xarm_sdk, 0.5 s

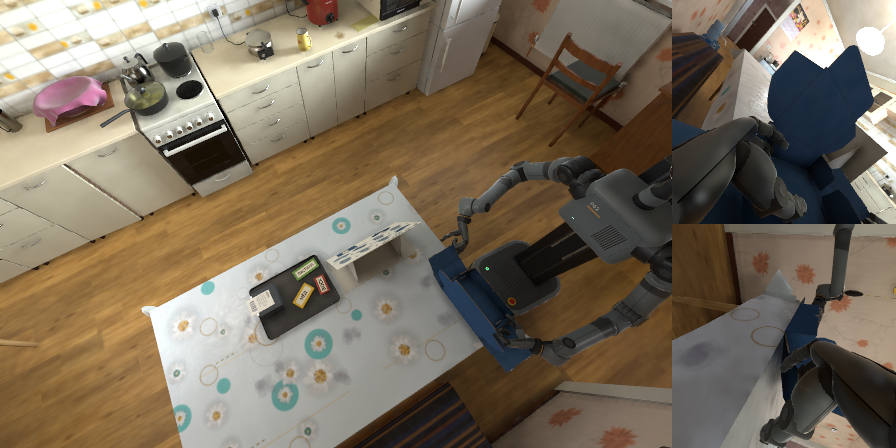R 532 -246 43, 85 6 -52, -6 100 2, 51, tips 17 0 124, 28 92 125, 6 44 75, -13 41 67. L 561 142 78, 3 -99 -11, -99 -4 10, 47, tips 16 -3 123, 27 -89 125, 6 -43 75, -13 -40 67. Base. Camera 1182 33 1403, -13 -43 -89, -90 43 -7
right.set_servo_cartesian([532.3, -245.5, 42.6, 178.1, 58.5, -178.0])
right.set_gripper_position(453)
right.move_thumb(16.9, -0.1, 123.8)
right.move_index(27.7, 91.7, 125.3)
right.move_middle(5.6, 43.6, 74.9)
right.move_ring(-13.1, 40.5, 67.0)
left.set_servo_cartesian([561.3, 141.5, 78.0, 139.8, -81.5, -47.8])
left.set_gripper_position(412)
left.move_thumb(16.4, -3.1, 123.3)
left.move_index(27.4, -88.8, 124.9)
left.move_middle(5.6, -43.4, 74.9)
left.move_ring(-13.1, -40.4, 67.0)
base.move(0.0, 0.0, 0.0)

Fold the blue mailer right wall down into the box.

right.set_servo_cartesian([542.0, -218.4, 86.6, 171.7, 38.3, -179.6])
right.set_gripper_position(620)
right.move_thumb(16.8, -11.4, 122.2)
right.move_index(29.1, 107.8, 122.6)
right.move_middle(5.6, 44.3, 74.6)
right.move_ring(-13.1, 39.6, 66.0)
left.set_servo_cartesian([561.3, 142.6, 67.9, 135.2, -81.0, -43.4])
left.set_gripper_position(431)
left.move_thumb(9.4, -3.1, 122.3)
left.move_index(27.6, -93.2, 124.6)
left.move_middle(5.6, -43.4, 74.4)
left.move_ring(-13.1, -40.4, 67.1)
base.move(-0.3, 0.0, -0.1)
